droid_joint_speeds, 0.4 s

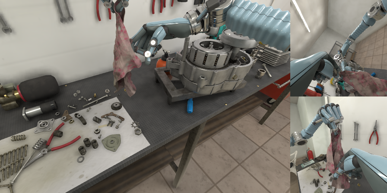R joints 69 80 -52 89 147 -62 -15, 513 -148 1150, -47 48 -74, 68 74 5, 5, tips 17 68 126, 17 110 127, 7 70 81, -9 63 72, -20 61 63. L joints 93 33 -30 64 117 -80 -62, 540 -96 1285, 26 -36 -90, 35 90 -26, 0, tips 15 -78 126, 19 -89 127, 7 -72 68, -10 -65 58, -22 -63 51. Torso joints 391. Head -19 41. Camera 126 -27 1356, 71 -24 -66, -32 -95 0

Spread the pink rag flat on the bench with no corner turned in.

[0.00, 0.00, 0.00, 0.01, 0.00, 0.01, 0.00, 1.00, -0.002, 0.009, -0.001, 0.000, -0.013, 0.001, 0.000, 0.000, 0.000, 0.000, 0.000, 0.000, 0.000, 0.000, 0.000, 0.00, 0.00, 0.00, 0.00, 0.00, 0.00, 0.00, 1.00, 0.000, 0.000, 0.000, 0.000, 0.000, 0.000, 0.000, 0.000, 0.000, 0.000, 0.000, 0.000, 0.000, 0.000, 0.000, 0.000, 0.00, 0.00]
